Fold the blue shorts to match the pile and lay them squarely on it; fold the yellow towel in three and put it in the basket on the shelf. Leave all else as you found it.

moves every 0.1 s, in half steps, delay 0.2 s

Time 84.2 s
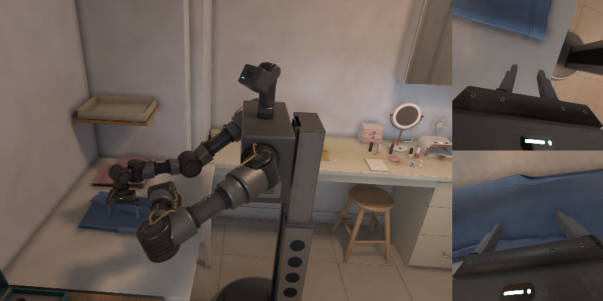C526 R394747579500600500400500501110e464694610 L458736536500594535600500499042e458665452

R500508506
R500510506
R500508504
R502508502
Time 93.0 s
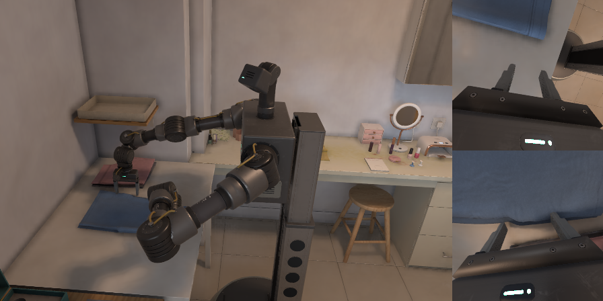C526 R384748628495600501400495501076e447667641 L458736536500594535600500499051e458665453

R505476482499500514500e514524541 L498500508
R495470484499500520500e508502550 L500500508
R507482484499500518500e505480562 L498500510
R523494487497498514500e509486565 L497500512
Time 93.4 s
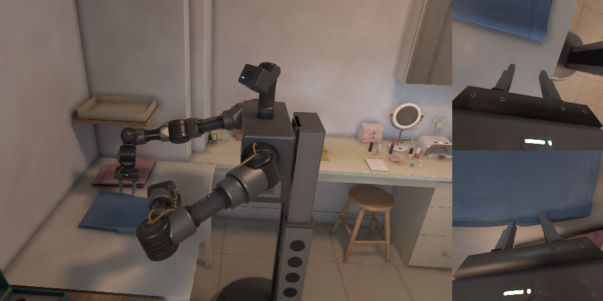C526 R386743624486599501401486501050e449672651 L458736538500594535600500499051e457665454

R529498489495498514500 L497500512
R519490489495498520500 L497500512
R517486489497498522500 L497500514
R517486489497498522500 L497502514
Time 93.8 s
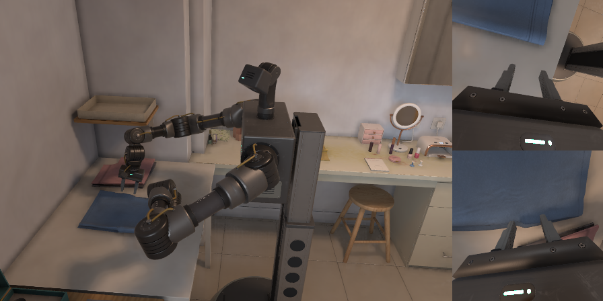C526 R389741621474597499403474501050e453672663 L457736540500594534600500499051e456666456

R519488489497498524500 L497502516
R521490489497498524500 L497502516
R523490489497498524500 L495500518
R525492489497498524500 L495500516
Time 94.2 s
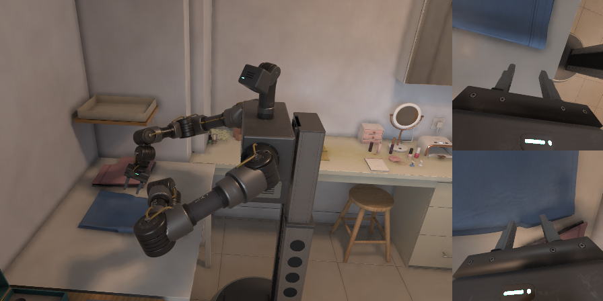C526 R392738619458591497409458500050e458677671 L456736543501594535600500499051e454666460

R527492489497498524500 L495502516
R527494489497498524500 L497504518
R527494489497498524500 L497504518
R531498488495498522500 L497502518
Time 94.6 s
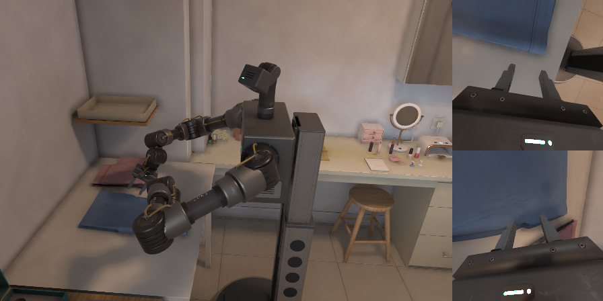C526 R398736617444582494417444500050e464682678 L455737547501594534600500499051e452667463

R533498488495498516500 L497502518
R535500486494496504500 L497504518
R535498484490494494500 L497506516
R539500482491492490500 L497506516
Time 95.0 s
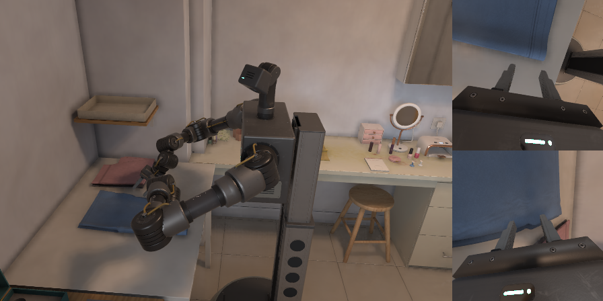C526 R404736615434574491425433501050e470686683 L455737550500594534600500499051e451668467

R543500484491492490500 L497504518
R547500484491494488500e502492508 L497504518
R549500484491494488500e498484510 L499504516
R547500482491492488500e498486510 L499506516500500498500
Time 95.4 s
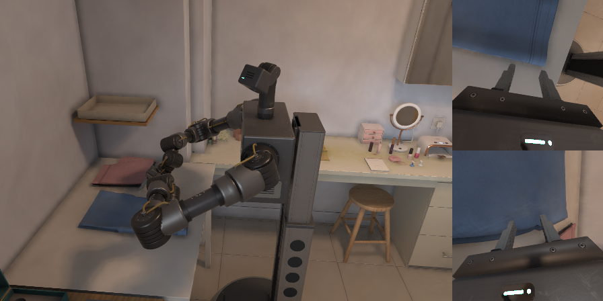C526 R412736611439578483421438501050e471686685 L454738554500594534600500499051e450669470

R547502482491492488500e502494508 L499506514
R545500484491492488500 L499504514
R543500486491494488500 L499504514
R541500486495496486500 L499506514
